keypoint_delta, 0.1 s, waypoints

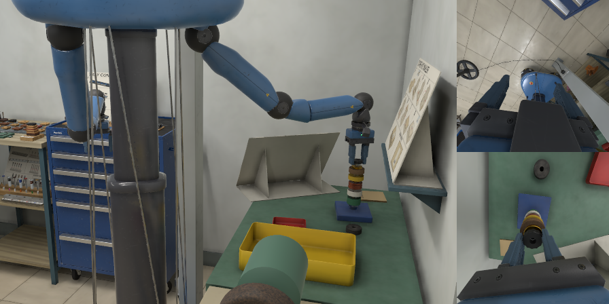R 498 526 1734, 0 100 0, -99 0 -15, 37. L -554 569 1999, 0 100 0, 99 0 13, 94. Base. Camera 1568, 0 28 96, 100 -2 0

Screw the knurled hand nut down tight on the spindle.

R499500500492501484508501514 L500501500 B500500500
